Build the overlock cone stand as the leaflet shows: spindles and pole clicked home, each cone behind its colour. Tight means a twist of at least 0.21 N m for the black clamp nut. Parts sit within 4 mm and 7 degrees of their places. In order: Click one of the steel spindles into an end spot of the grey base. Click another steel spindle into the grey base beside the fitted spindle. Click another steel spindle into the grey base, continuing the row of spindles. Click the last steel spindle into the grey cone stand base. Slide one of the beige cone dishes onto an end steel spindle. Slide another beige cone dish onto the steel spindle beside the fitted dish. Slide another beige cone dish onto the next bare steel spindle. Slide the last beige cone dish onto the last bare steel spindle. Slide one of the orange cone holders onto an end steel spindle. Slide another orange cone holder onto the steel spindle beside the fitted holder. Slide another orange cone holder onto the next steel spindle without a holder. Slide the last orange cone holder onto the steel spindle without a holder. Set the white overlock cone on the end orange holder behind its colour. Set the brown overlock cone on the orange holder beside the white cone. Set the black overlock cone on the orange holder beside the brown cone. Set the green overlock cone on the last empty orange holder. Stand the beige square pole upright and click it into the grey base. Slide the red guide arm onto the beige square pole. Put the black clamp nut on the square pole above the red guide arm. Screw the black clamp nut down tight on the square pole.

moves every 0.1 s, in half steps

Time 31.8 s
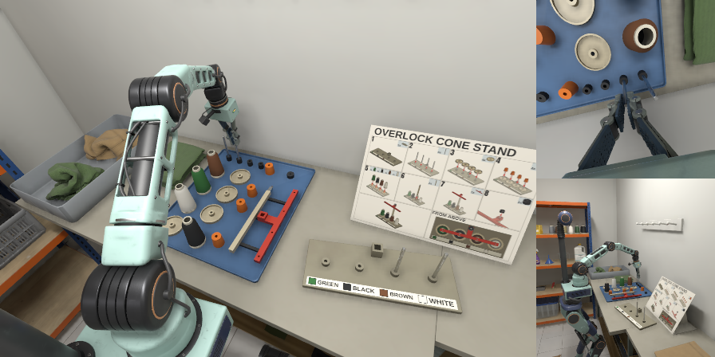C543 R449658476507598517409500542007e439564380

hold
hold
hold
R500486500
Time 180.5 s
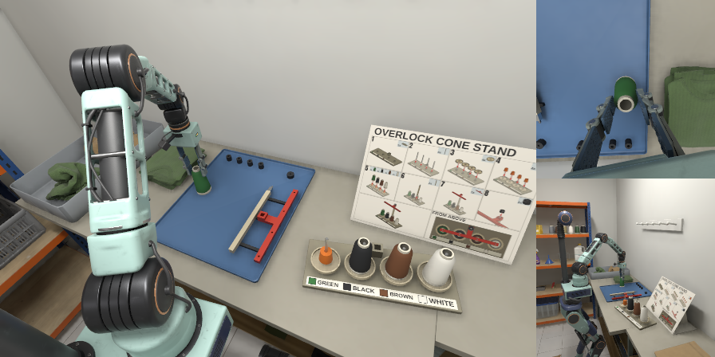C543 R418660439499600501403499523043e429543365

R507476495
R527466479500502500500
R548464461500504500500
R566462446500506500500
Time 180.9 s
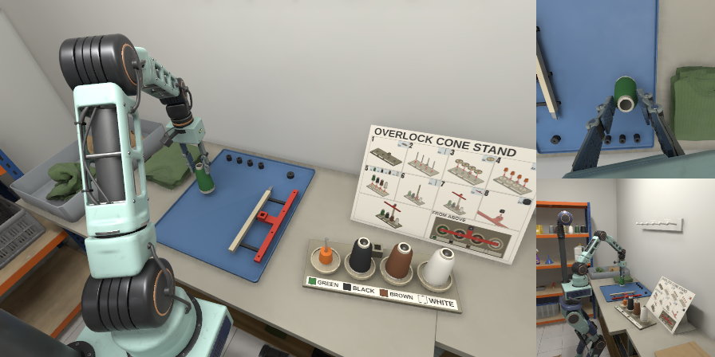C543 R425653433499600501403499525043e432538360

R575462438498510500500
R578464438498512500500
R578468438498512498500
R578470438498510498500
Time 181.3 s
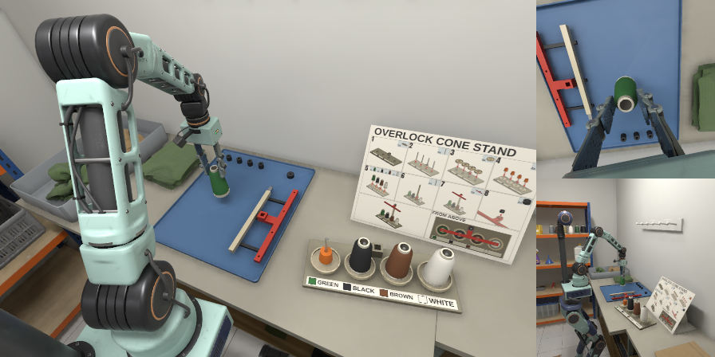C543 R442645419500600501406499533043e438528347

R580470435498510500500
R582470435498512500500
R580470435500512498500
R578472436500512498500
